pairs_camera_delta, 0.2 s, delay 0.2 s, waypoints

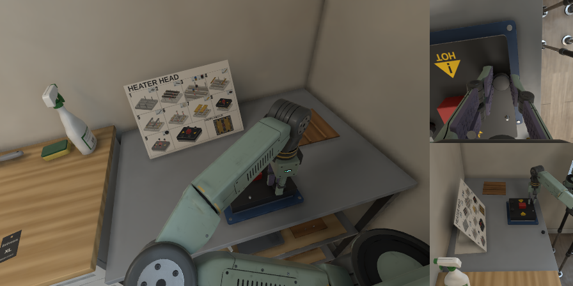R 182 123 602, 11 71 69, 11 68 -72, 24. Base. Camera 1459, -11 -71 -69

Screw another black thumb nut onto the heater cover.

position x=+0 y=-1 z=+0 rotation rx=+6.4 ry=+39.7 rz=+38.8 grip=-5 | base forward=+0 left=+0 turn_left=+0.0
